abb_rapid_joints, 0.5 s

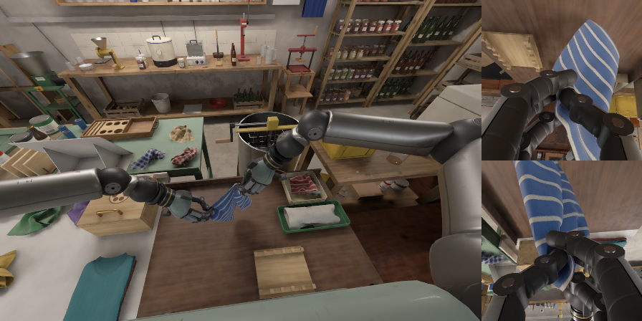R joints 92 49 -95 120 -54 10 -17, 459 -54 289, 0 56 -83, -100 0 0, 0, tips 0 -3 144, 23 -5 143, 0 14 149, -23 -4 143. L joints 91 58 -117 120 -30 13 -33, 416 85 210, -5 -70 -71, 100 -6 -2, 0, tips 0 7 145, 23 5 144, 0 -11 149, -23 4 144. Torso joints 850. Base. Camera 135 -8 777, 68 -8 -73, -11 -99 0
T_ROB_R: MoveAbsJ [91.7,49.1,-95.2,119.9,-53.7,9.6,-16.9], vmax, fine, tool0;
T_ROB_R: g_MoveTo 0.0;
T_ROB_R: Set_thumb [0.0,-2.9,144.4];
T_ROB_R: Set_index [23.0,-5.3,142.6];
T_ROB_R: Set_middle [0.0,13.8,148.9];
T_ROB_R: Set_ring [-23.0,-4.3,142.7];
T_ROB_L: MoveAbsJ [90.8,57.7,-117.2,120.3,-29.9,13.4,-32.9], vmax, fine, tool0;
T_ROB_L: g_MoveTo 0.0;
T_ROB_L: Set_thumb [0.0,6.7,145.4];
T_ROB_L: Set_index [23.0,5.3,143.7];
T_ROB_L: Set_middle [0.0,-10.9,149.1];
T_ROB_L: Set_ring [-23.0,4.1,143.9];
Set_torso [850.3];
Set_base [0.0,0.0,0.0];

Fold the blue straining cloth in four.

T_ROB_R: MoveAbsJ [95.6,42.4,-96.0,118.8,-61.3,7.8,-11.5], vmax, fine, tool0;
T_ROB_R: Set_thumb [0.0,12.6,135.4];
T_ROB_R: Set_index [23.0,-5.2,142.6];
T_ROB_R: Set_middle [0.0,-4.3,142.0];
T_ROB_R: Set_ring [-23.0,-4.8,142.5];
T_ROB_L: MoveAbsJ [99.8,56.0,-115.9,123.2,-43.6,10.0,-25.1], vmax, fine, tool0;
T_ROB_L: g_MoveTo 0.1;
T_ROB_L: Set_thumb [0.0,-6.9,138.4];
T_ROB_L: Set_index [23.0,6.1,143.2];
T_ROB_L: Set_middle [0.0,4.6,143.3];
T_ROB_L: Set_ring [-23.0,4.6,143.1];
Set_base [0.2,-0.1,0.0];
